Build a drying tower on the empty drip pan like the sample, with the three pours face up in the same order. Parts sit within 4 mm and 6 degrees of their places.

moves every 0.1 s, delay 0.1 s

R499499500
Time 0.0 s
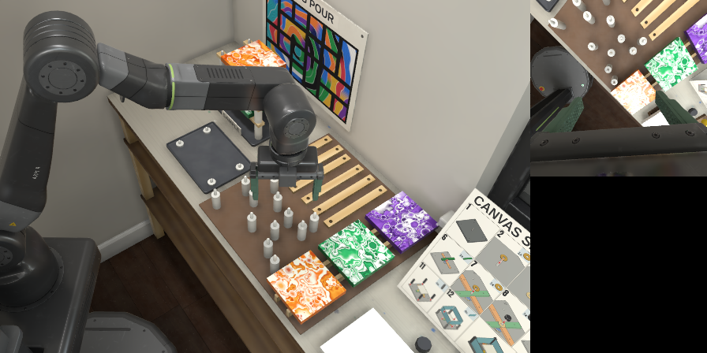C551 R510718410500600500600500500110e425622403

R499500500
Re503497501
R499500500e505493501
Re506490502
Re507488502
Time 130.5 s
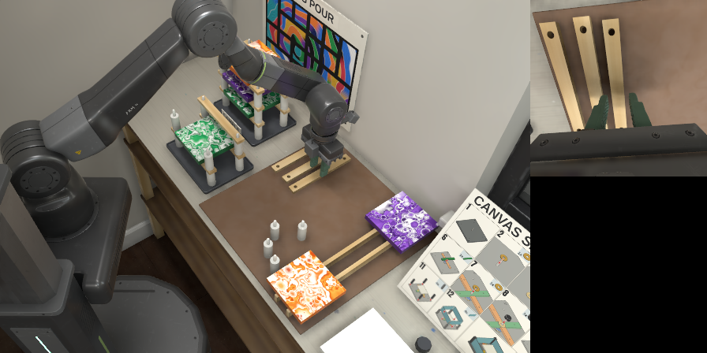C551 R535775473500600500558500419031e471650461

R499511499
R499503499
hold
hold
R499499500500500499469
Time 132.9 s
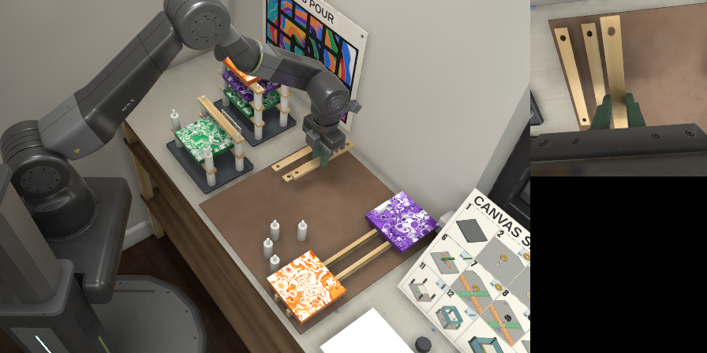C551 R534762472500600500561500421021e466641459

R476482483500485500500
R472480482500483500500
R471480484500482500500
R469481486500482500500
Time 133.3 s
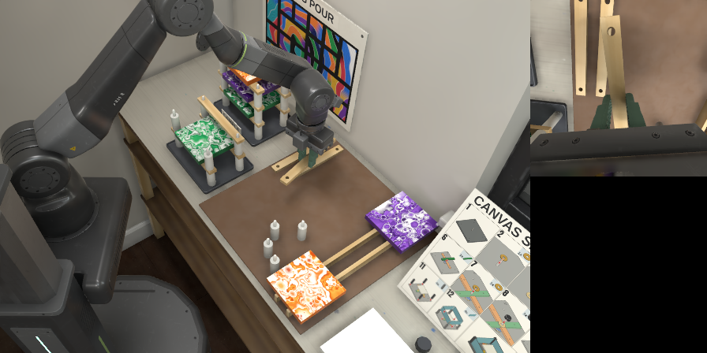C551 R523754465501600500579500439021e458629454

R468482489500482500500
R467483491499482501500
R466485494499481501500
R465486497500481500500
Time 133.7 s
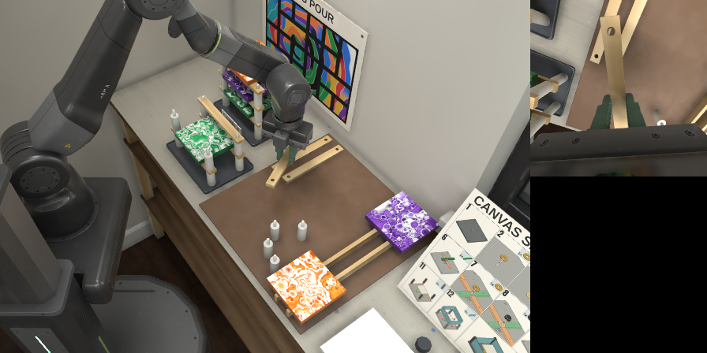C551 R509747461500600500593500464021e448618451

R464486500500482500500
R463487502500482500500
R463489505500482500500
R463491507500482500500
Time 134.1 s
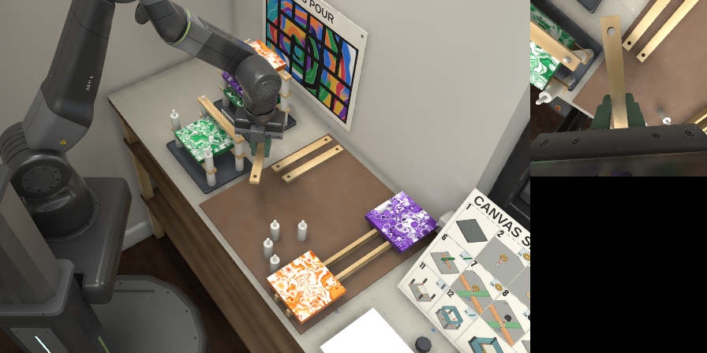C551 R493741462501600500600499491021e436610449

R464492510500482501500
R465493513500482501500
R467494516500482500500
R468496518500481500500
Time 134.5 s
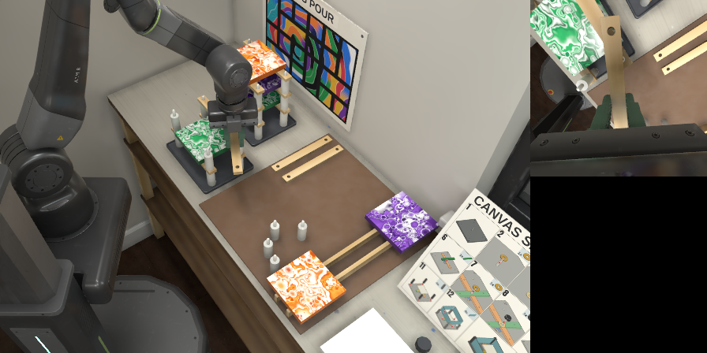C551 R478738468500600500598500519021e425605450

R470498520500481500500
R472499523500482500500
R473501525500482501500
R476502525501483501500
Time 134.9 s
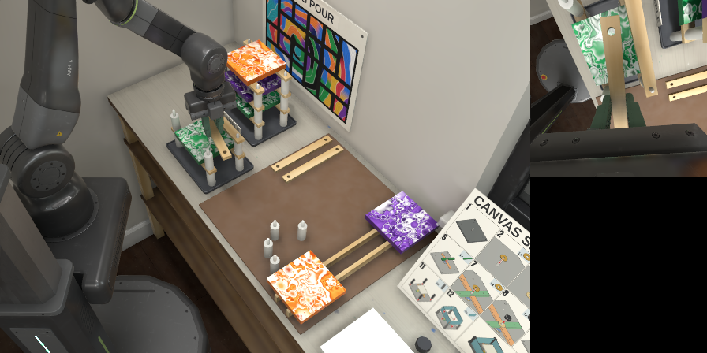C551 R465738478500600499589500546021e418603454

R482502520501487500500
R488501514500492500500
R494500507500496500500
hold
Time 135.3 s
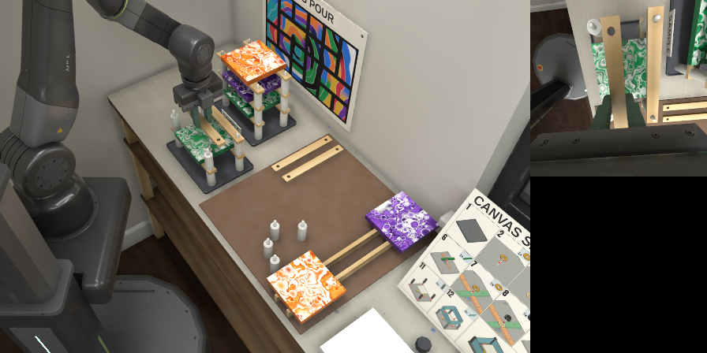C551 R460739484500600500581500558021e415604457

hold
hold
hold
R489502497
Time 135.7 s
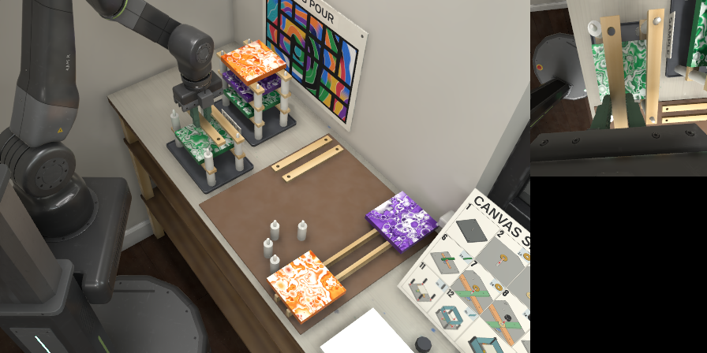C551 R460739484500600500581500558021e415604457

R479504495
R481507496
R488511497
R494514498
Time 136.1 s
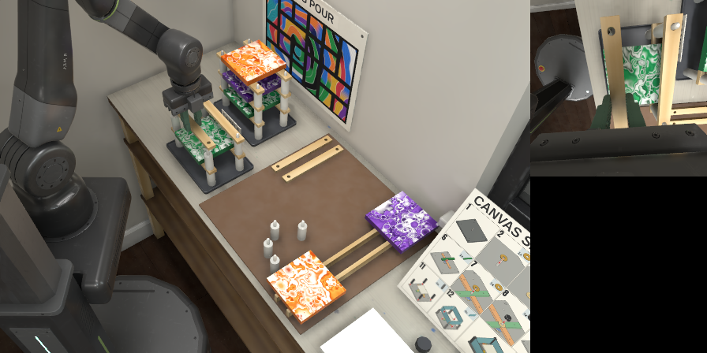C551 R453743483500600500581500558021e413604459

R498515499
R499514500
R499511500
R499506499
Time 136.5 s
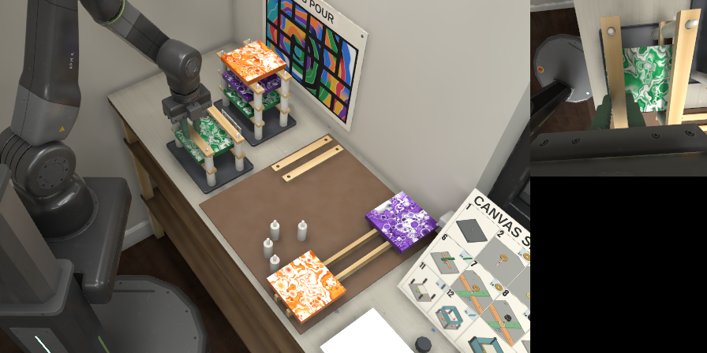C551 R452749483500600500581500558021e417607463

hold
R499501499
hold
R499501499500500500515
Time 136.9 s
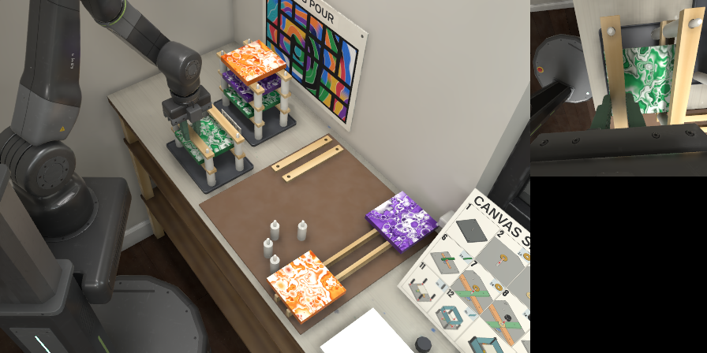C551 R452749483500600500581500558021e417607463

hold
hold
R500501500
hold
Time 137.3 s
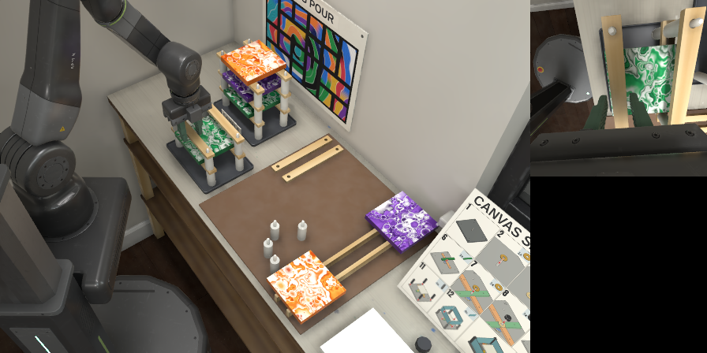C551 R452749483500600500581500558036e417607464

hold
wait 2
R500485499500500499528
R503472498500501498500
R514473495500505495500
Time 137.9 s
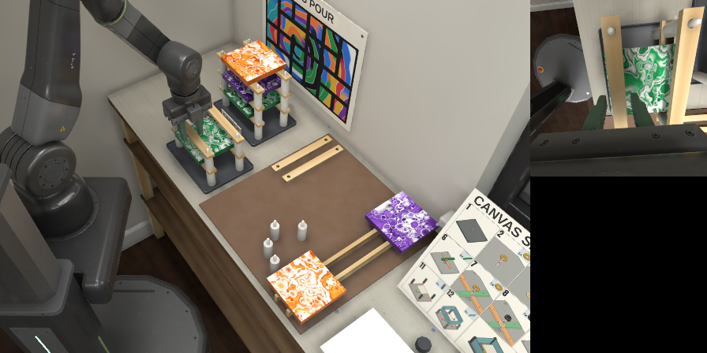C551 R453745483501600500581499558036e414604459

R527481492499509492500
R536484490498511489500
R541485489498513487500
R542488488498513487500
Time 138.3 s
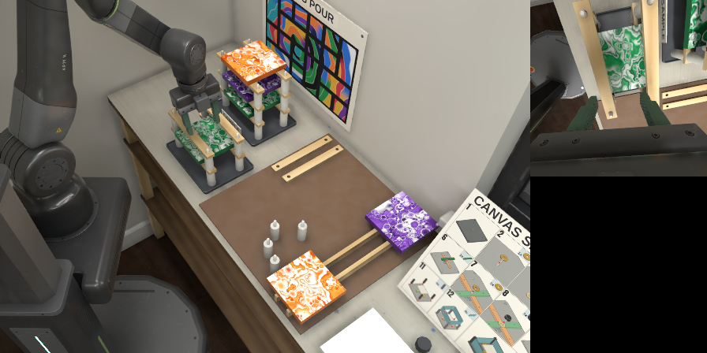C551 R466737479514599497588489546064e414602454

R542491488498513487500
R542496488497514486500
R542502487497514486500
R542507487498513486500
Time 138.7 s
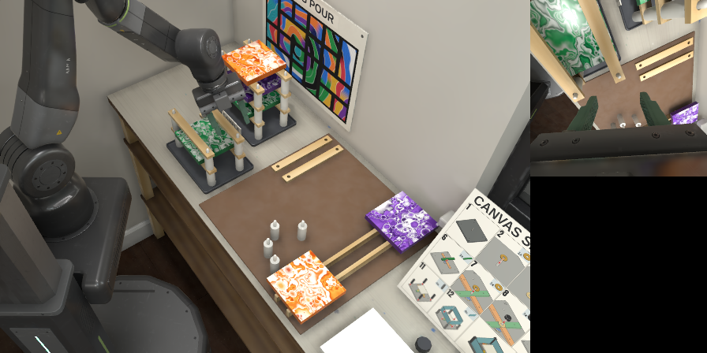C551 R485734474532594489592473528064e421605455

R542510487498513486500
R542512488498513486500
R542513487498513486500
R541513487498513486500
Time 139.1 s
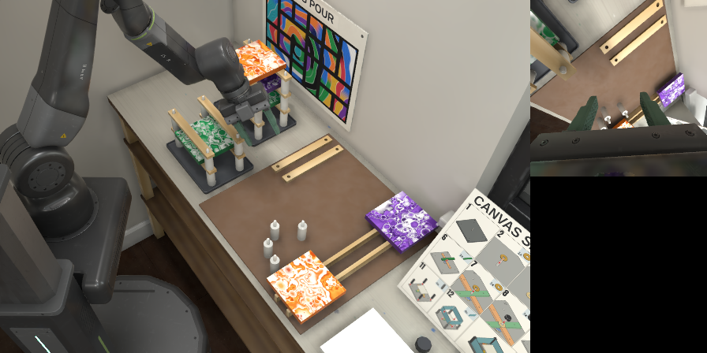C551 R504738468546586478589455511064e435613458

R541513487498513487500
R541513487498514487500
R540513487498514486500
R540512487498513486500
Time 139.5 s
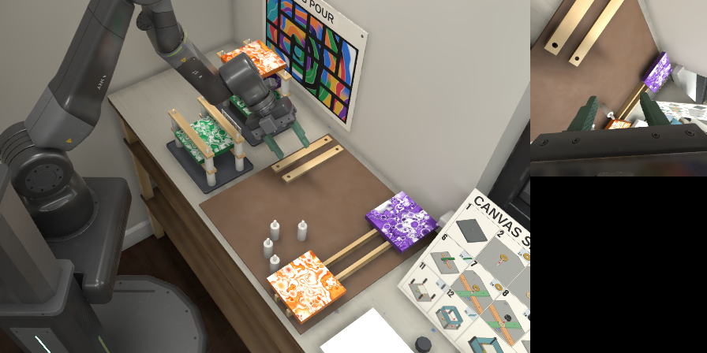C551 R522744463556575464579438495064e450625461

R540512487498513486500
R539512486498513487500
R539512486497513487500
R539512486497513487500
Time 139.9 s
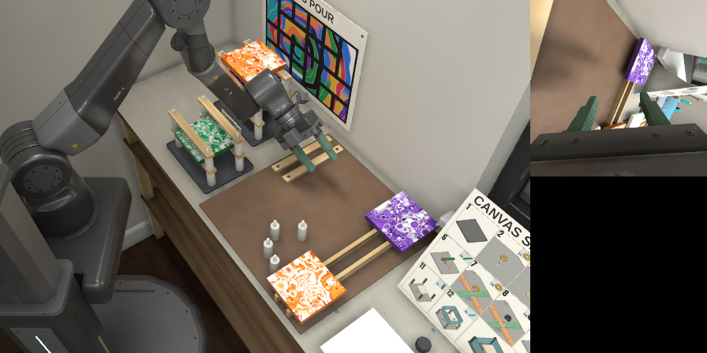C551 R540750457561561450562424483064e463640464

R538512487498513486500
R538512487498513486500
R538511487498513487500
R537511487498513487500
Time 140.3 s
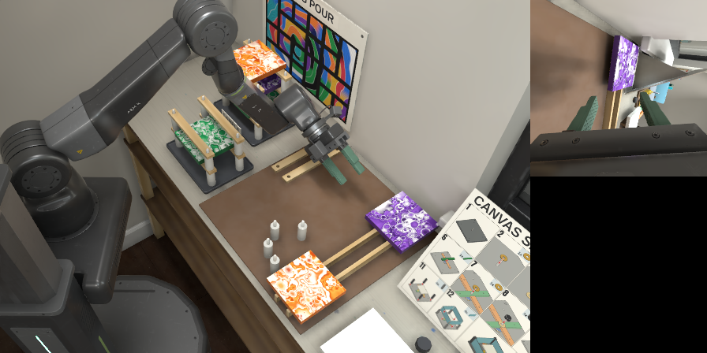C551 R558756451561547436541412475064e474659465

R535510488498512488500
R526507490498509491500
R516504493499506494500
R507501497499503496500
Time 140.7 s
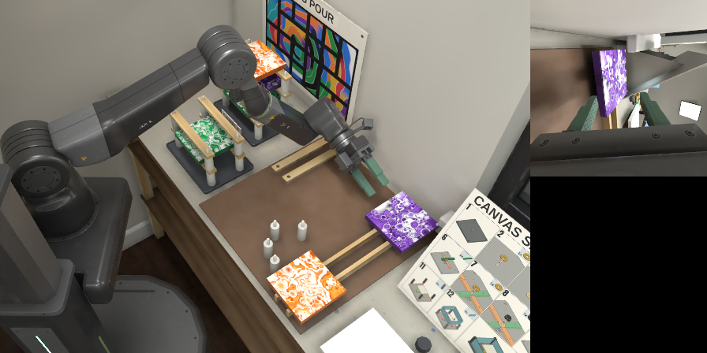C551 R572760446555536425522407472064e480676465

hold
hold
hold
R503508495
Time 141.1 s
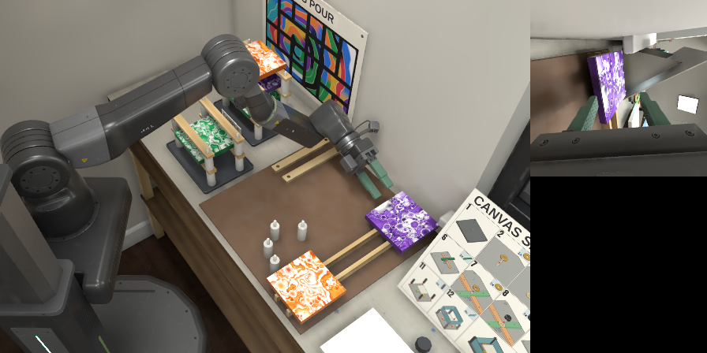C551 R573760446555534424520406472064e480677465

R507515489
R510515485
R510510484
R508507486
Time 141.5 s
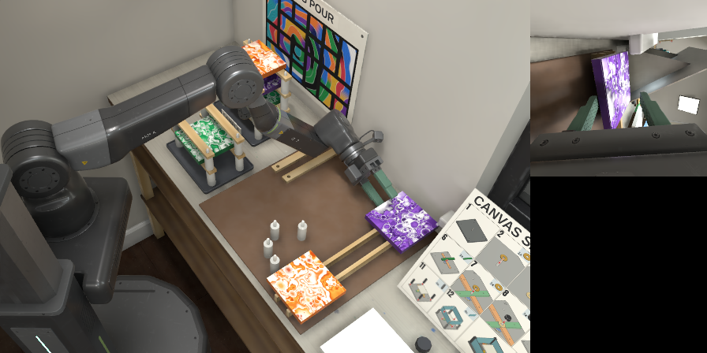C551 R577766440555534424520406472064e483684461

R506504489
R503501493
hold
hold
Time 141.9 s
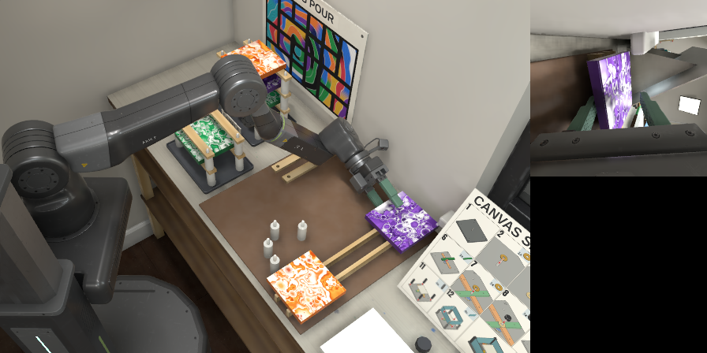C551 R579767437555534424520406472064e484686459

hold
R499499500500500500497
hold
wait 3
R499499500500500500497
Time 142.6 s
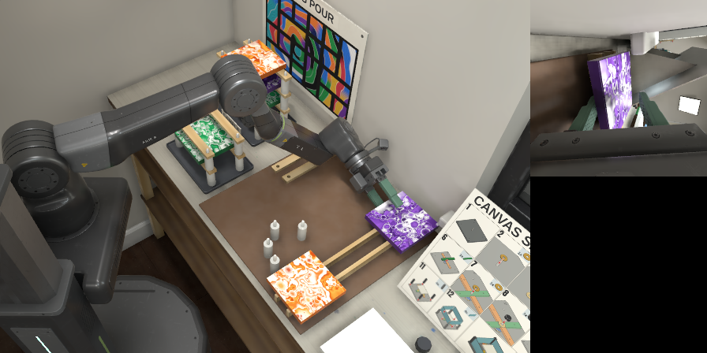C551 R579767437555534424520406472061e484686459

hold
R499499500500500500497
hold
R499499499500500500497
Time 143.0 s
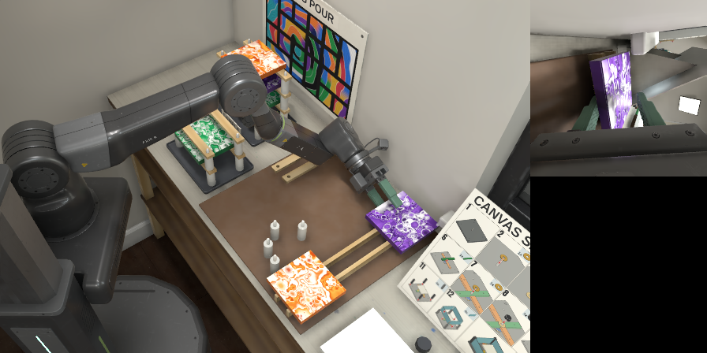C551 R579768437555534424520406472055e484686459

hold
R499499500500500500497
R499499500
R499499500501500500497
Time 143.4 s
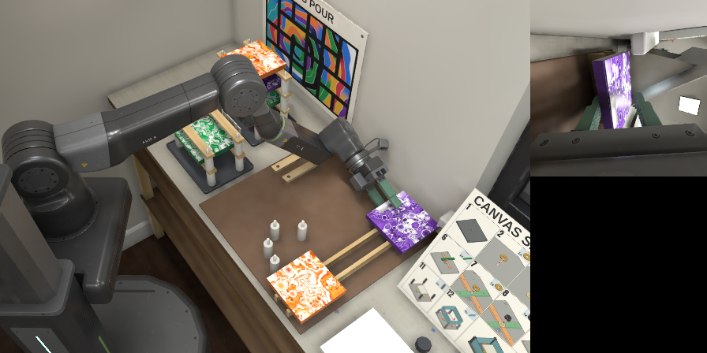C551 R579768437555534424520406472049e484686459

hold
R499499499500500500497
hold
R499499500500500499497
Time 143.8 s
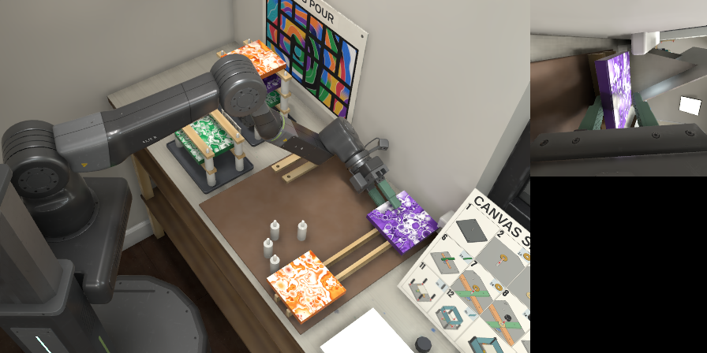C551 R579768437555535424520406472043e484686459

hold
R499499500500500500497
hold
R499499499500500500497
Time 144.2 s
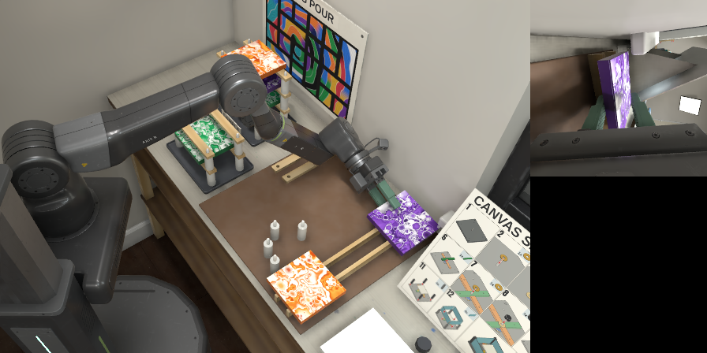C551 R579768437555534424520406472037e484686459

hold
R499499500500500500497
R499499500
R499499500500500500497
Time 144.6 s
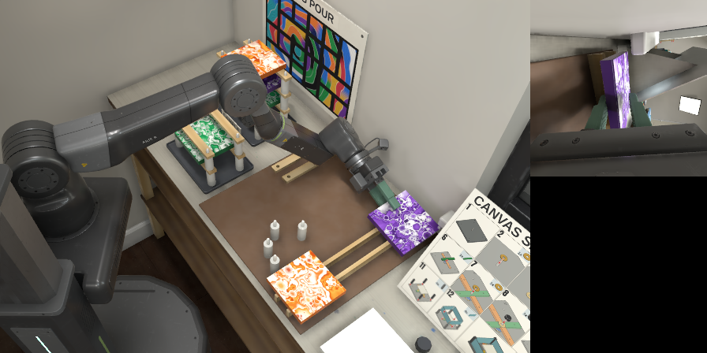C551 R579768437555534424520406472031e484686459

hold
R499499499500500500497
hold
R499499500500500500497
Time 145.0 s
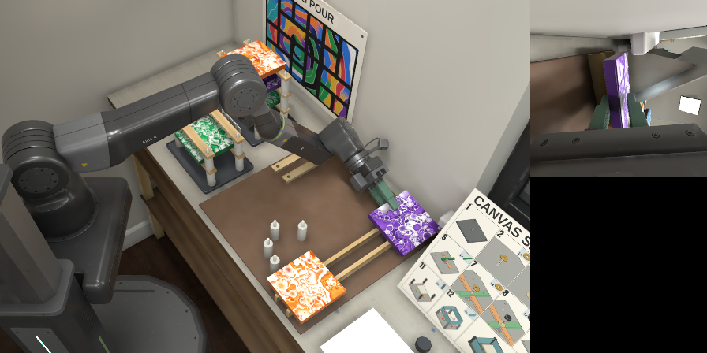C551 R579768437555535424520406472025e484686459

R499499500
R499499500500500500497
hold
R499499499500500500497
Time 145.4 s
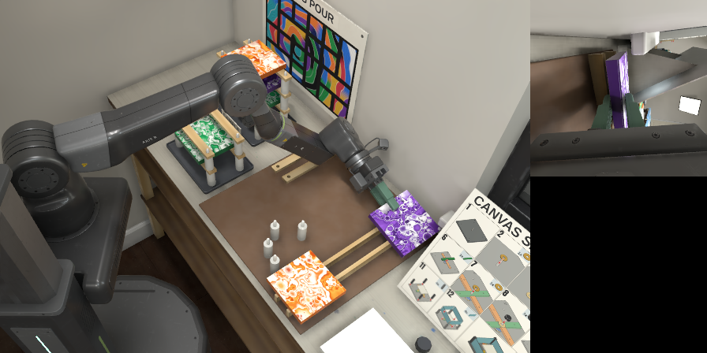C551 R579767437555535424520406472019e484686459

hold
R499500500500500500497
R499500500
R499500500500500500497
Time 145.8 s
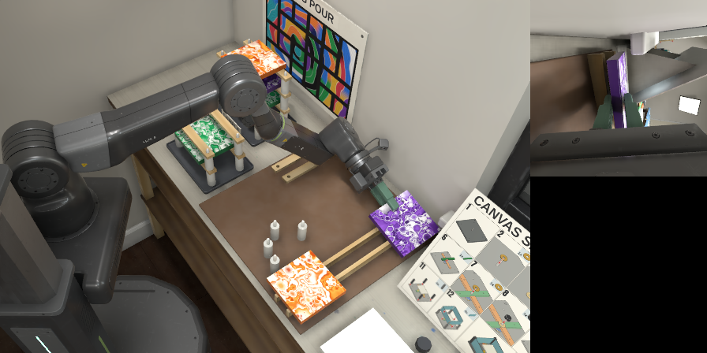C551 R579767437555534424520406472016e484686459

R499500500501500500497
R499500500501500500497
R499500499501500500497
R499500499500500500497
R499500499500500500497
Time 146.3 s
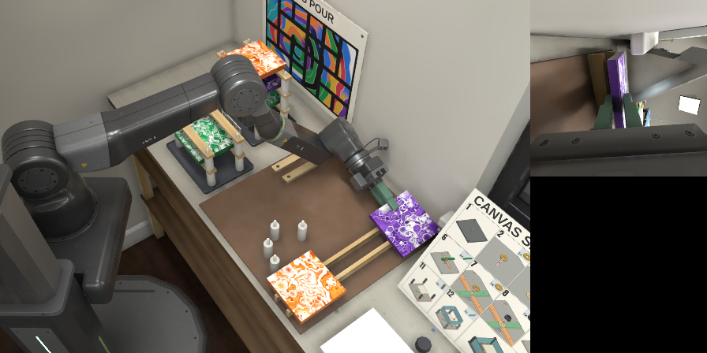C551 R579767437555534424520406472015e484686459

hold
R499499500501500501497
hold
R499500500
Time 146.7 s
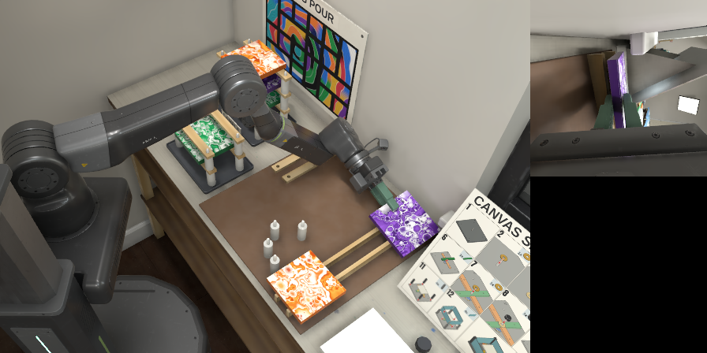C551 R579767437555534424520406473014e484686459

R497496502501500500497
R494489507
R488483515501500500497
R482482523500500500497
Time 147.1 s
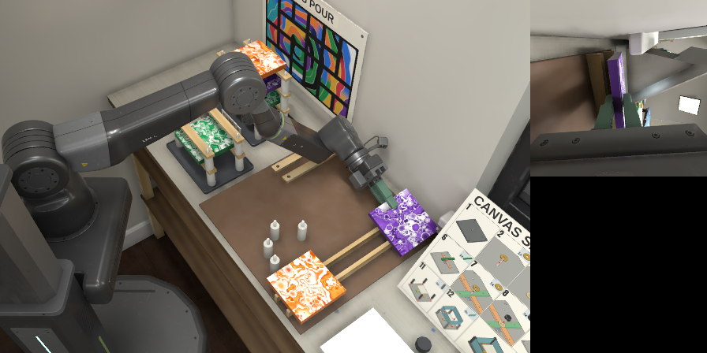C551 R578764439555534424520406472013e483681461

R482482523500500500497
R487483517
R492487509
R496494503500500500497
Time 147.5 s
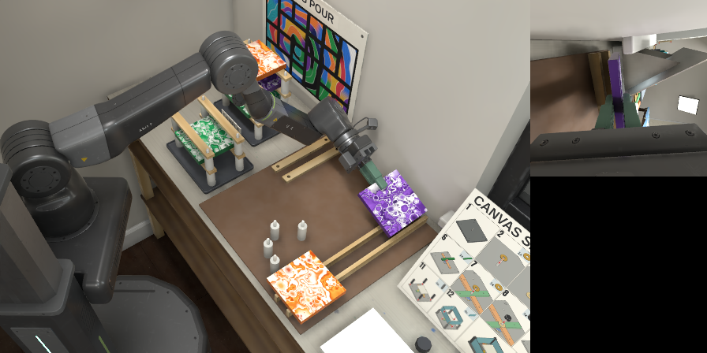C551 R571757448555534424520406472012e479674466

hold
hold
hold
R494490500498501499500
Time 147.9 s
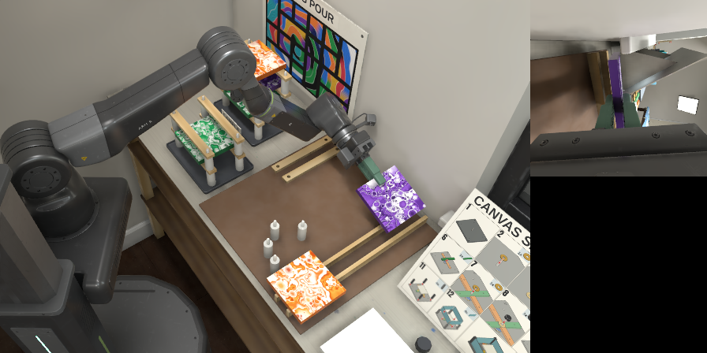C551 R571757449555535424520406472012e478674466

R490480499496500497500
R488467490492500494500
R488456479489500492500
R484451475488500491500
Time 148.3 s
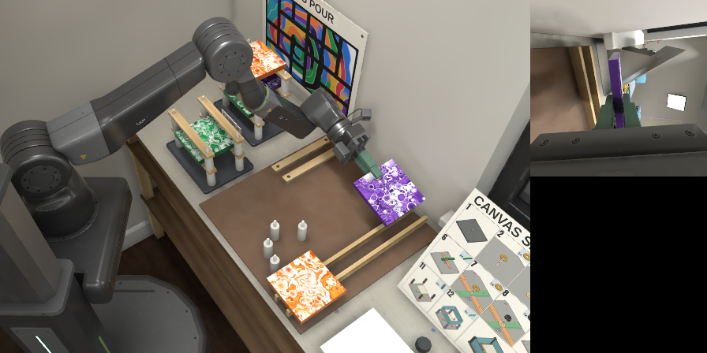C551 R567743445557521421513402483012e476665464

R478452478488500491500
R467459489490501492500
R458467500493501494500
R452478511496500497500
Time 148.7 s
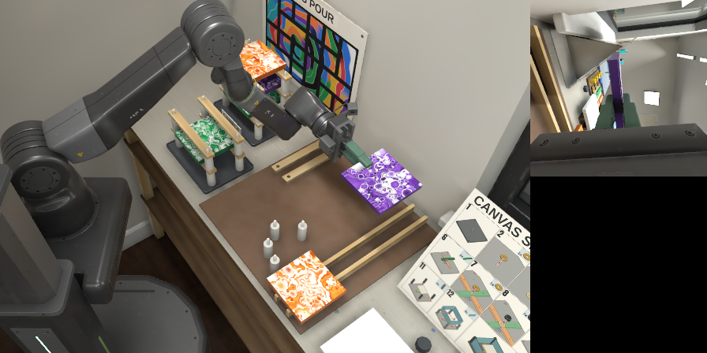C551 R553726439559503419501400497012e471651462

R449487518
R448491521499501500500
R449492522
R449493521
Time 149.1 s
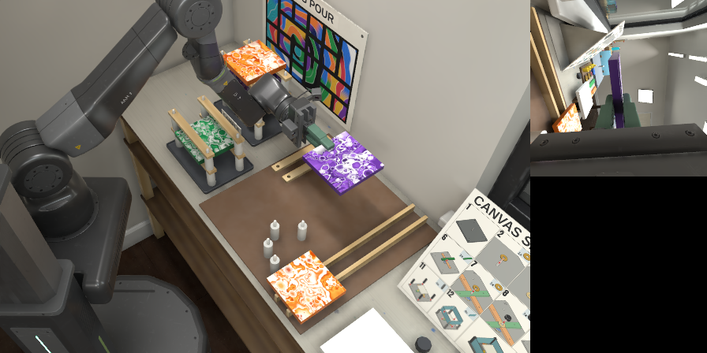C551 R531721448559501419501400499012e460641470

R448493521
R448493521
R448493521
R448493521
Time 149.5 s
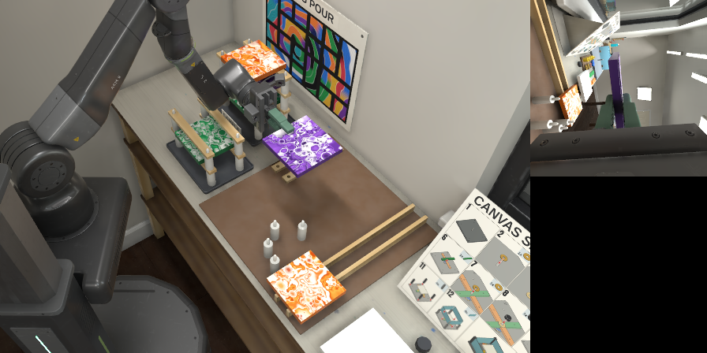C551 R509717457559501419500400499012e446634480

R448493522
R448493522
R448493521
R449495522
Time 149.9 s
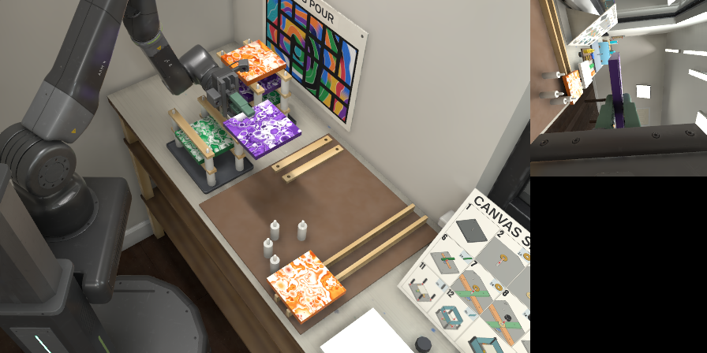C551 R486714467559501419500400499012e429630489

R450499525
R452506528500501500500
R455513531
R462521534
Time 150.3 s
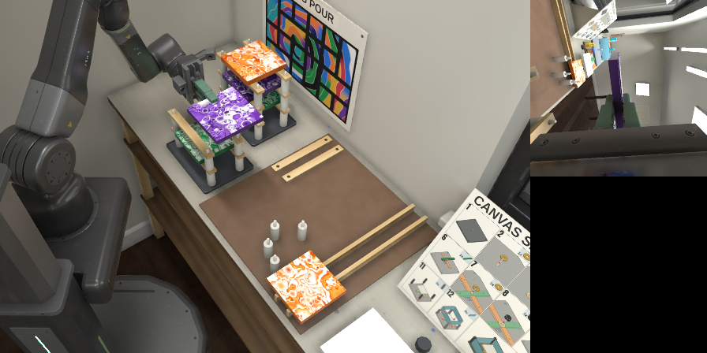C551 R466716479559501419500400499012e412631499

R469529536500501500500
R478535535
R485537532
R492531524
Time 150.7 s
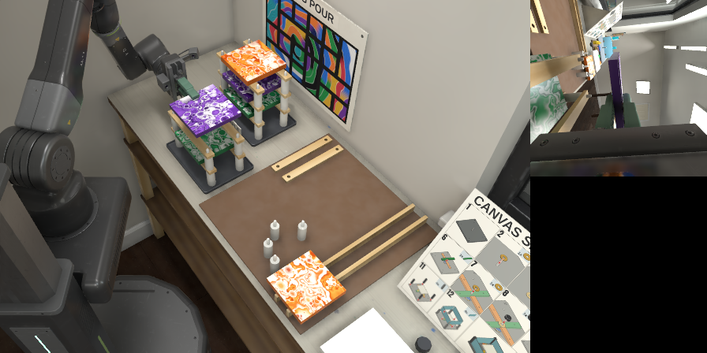C551 R456730494558500419500400499012e404646512

R496521516
R499510507
hold
hold
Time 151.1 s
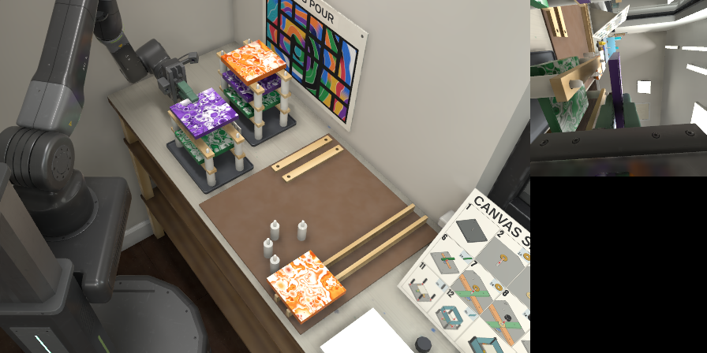C551 R455736499558501419500400499012e403652515

R499499499
R499501499
R499510500
R499519500
R499519499
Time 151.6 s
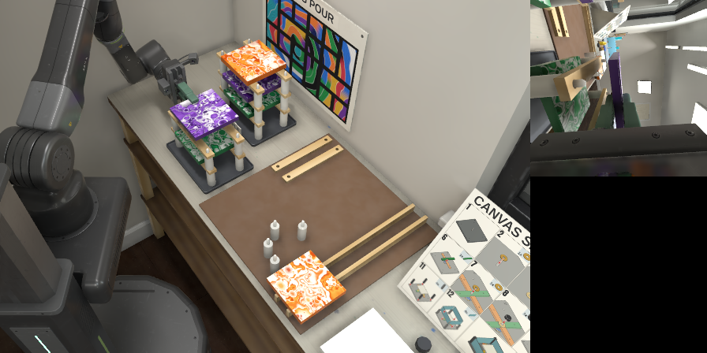C551 R455739499558501419500400499012e404656517

R499514498
R500507499
hold
hold
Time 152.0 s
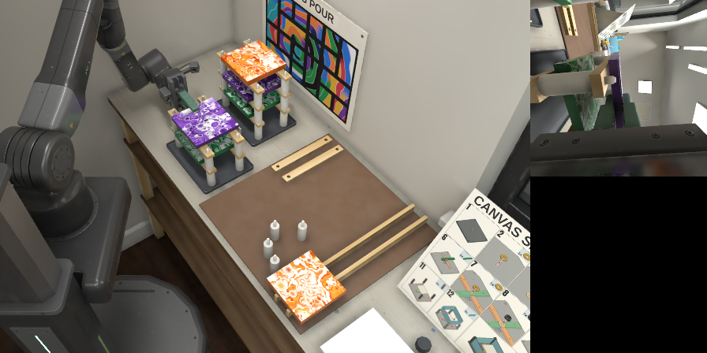C551 R455745499558501419500400499012e404659519

hold
R499500499500500500524
hold
R499499499
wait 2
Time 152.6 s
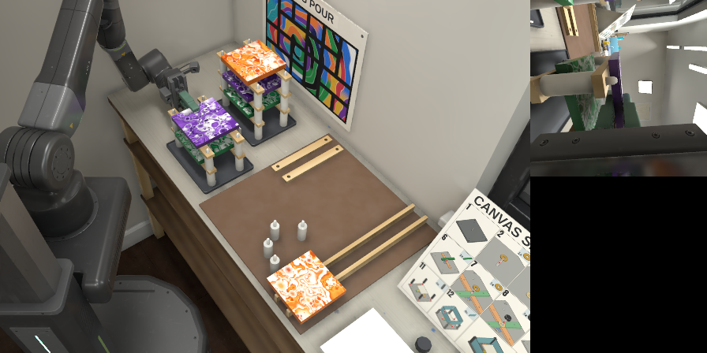C551 R455745499558501419500400499022e404659519

hold
hold
hold
R498500502505500503500
R495500505510500507500
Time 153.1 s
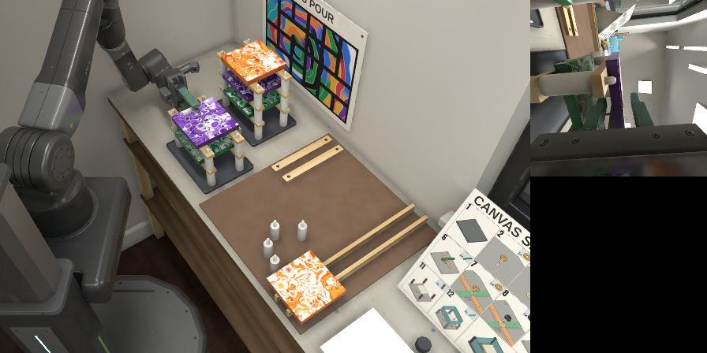C551 R455745499558502419501400498036e403658518

R493498507513500509500
R493499509514500510500
R493499510515500511500
R492497509516501511500
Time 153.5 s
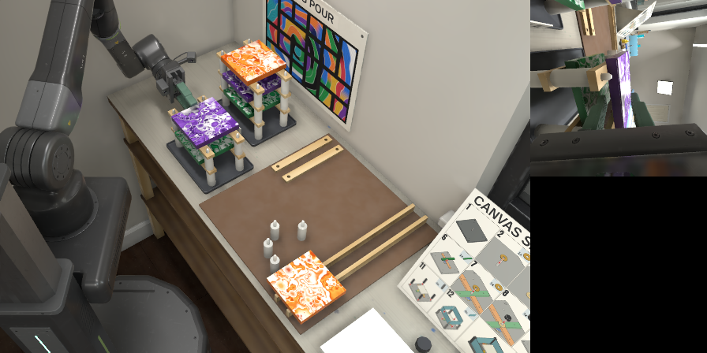C551 R452745503556526421515403479036e400646513

R492491508515501510500
R495485506513500509500
R500480498512500508500
R507479488510500507500
